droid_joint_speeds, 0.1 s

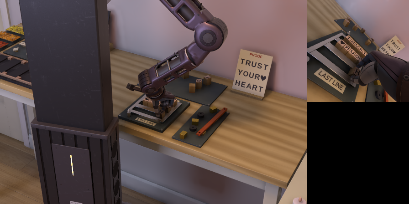R joints -12 57 -85 109 -47 -71 127, 106 -232 860, -1 -1 -100, 96 -27 0, 11, tips 13 22 104, 13 55 105, 6 38 53, -9 36 47, -18 35 42. Torso joints 899. Base. Camera -1359 -616 1858, 81 23 -53, 27 -96 -1

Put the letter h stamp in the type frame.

[0.00, 0.00, 0.00, 0.00, 0.00, 0.00, 0.00, 0.79, -0.001, -0.026, 0.002, 0.000, 0.017, 0.002, 0.000, 0.000, 0.000, 0.000, 0.000, 0.000, 0.000, 0.000, 0.000, 0.000, 0.000, 0.000, 0.00]
